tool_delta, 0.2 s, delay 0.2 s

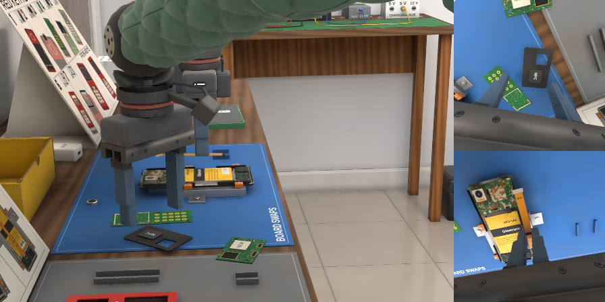R -45 314 1073, 0 100 -1, -4 1 100, 10. L -100 328 858, 0 100 0, -68 0 -74, 67. Camera 364, -1 29 96, 100 2 0

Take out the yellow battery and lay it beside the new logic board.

R530576519499500500490 L491480498500500536500
